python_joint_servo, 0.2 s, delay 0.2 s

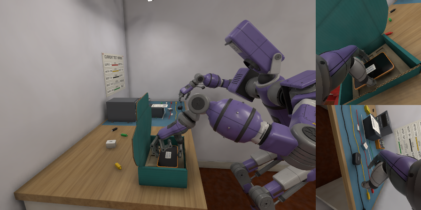R joints -23 71 75 112 75 -61 -31, 444 -548 72, 17 -47 -87, 91 41 -5, 31, tips 15 15 124, 15 79 125, 6 44 74, -10 40 66. L joints 104 49 -52 93 56 -76 26, 657 248 48, 2 3 -100, -99 15 -2, 66, tips 15 -6 125, 23 -87 125, 6 -87 125, -10 -43 56. Torso joints 222. Base. Camera 711 773 375, -4 -97 -25, -100 4 -2
right.servo_j([-0.408, 1.236, 1.302, 1.946, 1.308, -1.067, -0.536])
right.gripper.move(0.031)
right.move_thumb(0.015, 0.015, 0.124)
right.move_index(0.015, 0.079, 0.125)
right.move_middle(0.006, 0.044, 0.074)
right.move_ring(-0.010, 0.040, 0.066)
left.servo_j([1.819, 0.854, -0.912, 1.628, 0.976, -1.324, 0.454])
left.gripper.move(0.066)
left.move_thumb(0.015, -0.006, 0.125)
left.move_index(0.023, -0.087, 0.125)
left.move_middle(0.006, -0.087, 0.125)
left.move_ring(-0.010, -0.043, 0.056)
torso.move(0.222)
base.move(0.000, 0.000, 0.000)

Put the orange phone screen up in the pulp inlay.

right.servo_j([-0.407, 1.235, 1.306, 1.947, 1.309, -1.070, -0.537])
right.move_ring(-0.010, 0.040, 0.065)
left.servo_j([1.812, 0.859, -0.924, 1.630, 0.973, -1.305, 0.461])
left.gripper.move(0.051)
left.move_thumb(0.016, -0.030, 0.123)
left.move_index(0.022, -0.075, 0.125)
left.move_middle(0.006, -0.078, 0.124)
torso.move(0.221)
